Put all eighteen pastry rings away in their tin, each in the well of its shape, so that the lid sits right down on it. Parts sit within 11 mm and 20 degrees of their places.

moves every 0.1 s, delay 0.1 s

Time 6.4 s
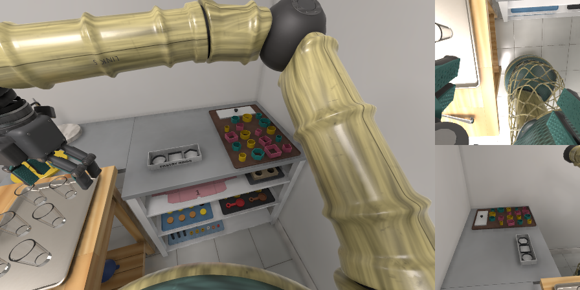C541 R417573308500600500600500492112e534513341 E505541

hold
B503500505
B510500516
B519501531
R499501502 B527501546
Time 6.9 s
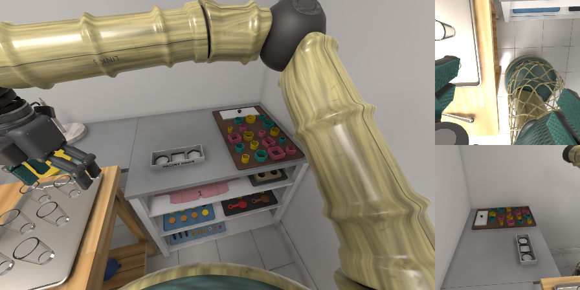C541 R417573308500600500600500492112e535513341 E505541

R498501501 B533502556
B538502564
B541503567
B541503568
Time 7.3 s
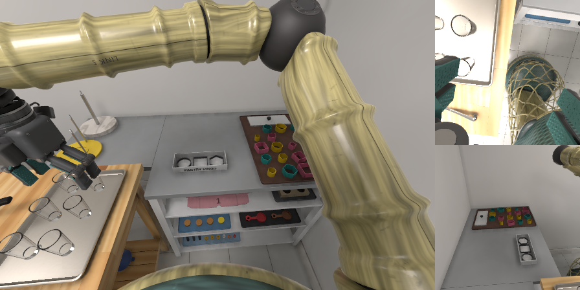C541 R417573308500600500600500492112e536513338 E505541

B539502564
R499500499 B533502554
B526501545
B519501531
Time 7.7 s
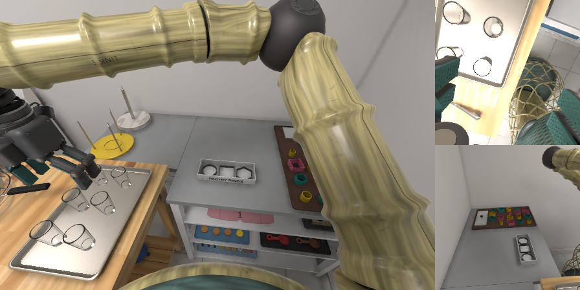C541 R417574308500600500600500492112e535513339 E505541

R501499499 B510501515
R502499500
hold
hold
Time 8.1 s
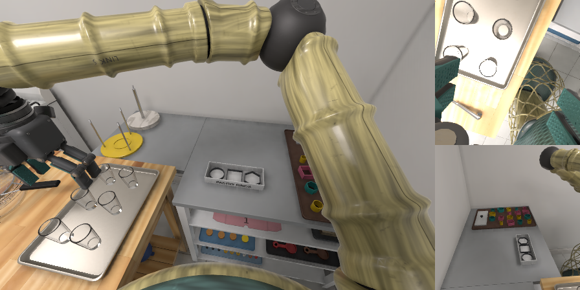C541 R417573308500600500600500492112e533513341 E505541

hold
hold
hold
B500500500
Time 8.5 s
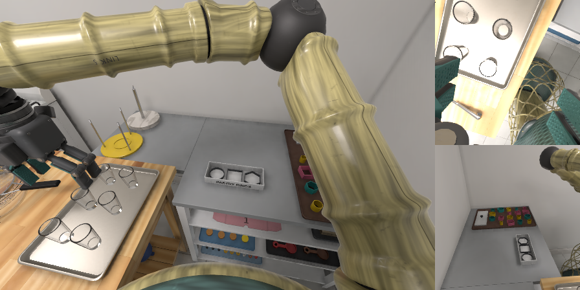C541 R417573308500600500600500492112e533513341 E505541

E488500
E461500
E430500
E408500
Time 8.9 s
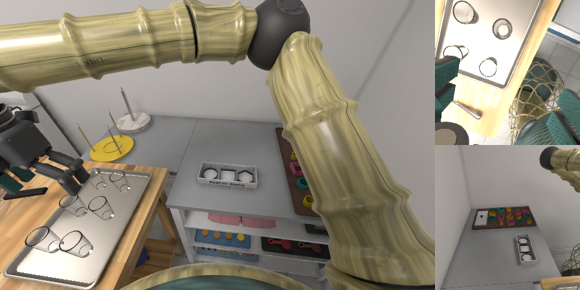C541 R407573296500600500600500506112e518513345 E497541

E407500
E427500
hold
hold
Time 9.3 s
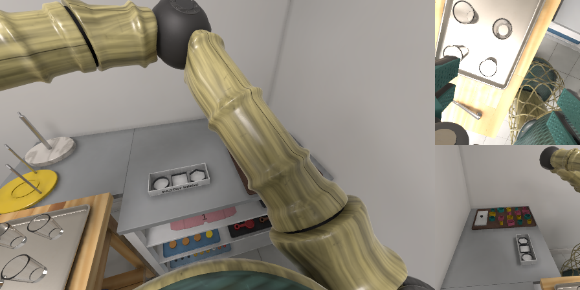C541 R391573263500600500593500537112e481513344 E478541

hold
hold
hold
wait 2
R504501505
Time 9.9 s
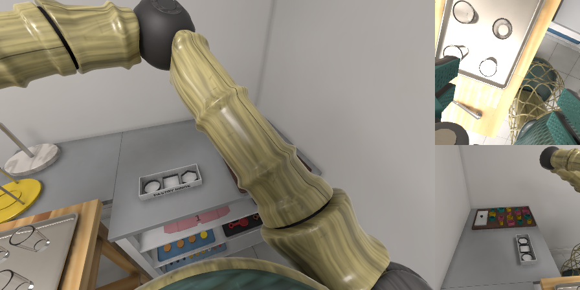C541 R390573259500600500591500541112e476513343 E476541

R510502512
R518502523
R525503531500501500500
R530505536
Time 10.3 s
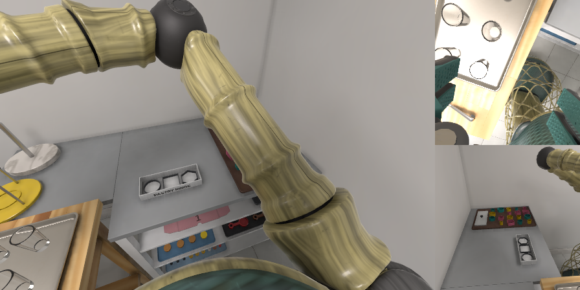C541 R396574266500600500592500540112e482514348 E476541

R531505538
R531504539
R531505539500501499500
R531505539
